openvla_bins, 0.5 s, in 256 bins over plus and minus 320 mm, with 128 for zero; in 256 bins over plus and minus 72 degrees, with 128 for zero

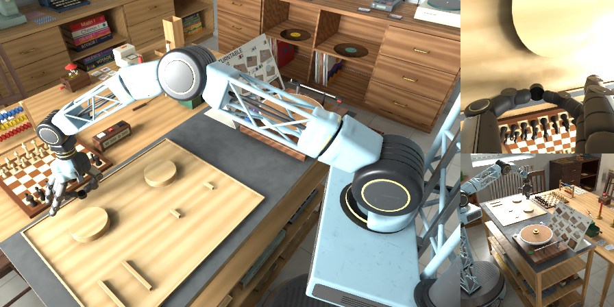R -515 137 1115, -4 77 64, -81 35 -48, 20, tips 0 -23 158, 30 102 174, 0 20 160, -30 100 174. Base. Camera 1709, -1 -74 -67

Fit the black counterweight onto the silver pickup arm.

128 133 133 128 128 128 8 128 128 128 128 128 128 128 128 128 128 127 129 128 128 128
